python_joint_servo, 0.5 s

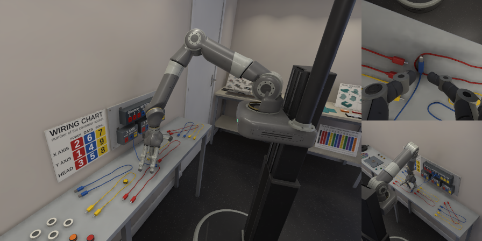R joints 15 61 27 104 -63 34 -51, 570 64 881, 0 0 -100, -3 100 0, 20, tips 0 -23 176, 30 125 157, 0 21 178, -30 125 157. Torso joints 950. Base. Camera 250 907 1523, 19 -89 -41, -97 -23 6
arm.servo_j([0.265, 1.072, 0.470, 1.809, -1.102, 0.590, -0.892])
arm.gripper.move(0.020)
arm.move_thumb(0.000, -0.023, 0.176)
arm.move_index(0.030, 0.125, 0.157)
arm.move_middle(0.000, 0.021, 0.178)
arm.move_ring(-0.030, 0.125, 0.157)
torso.move(0.950)
base.move(0.000, 0.000, 0.000)

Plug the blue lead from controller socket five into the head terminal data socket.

arm.servo_j([0.227, 1.145, 0.423, 1.767, -1.129, 0.535, -0.850])
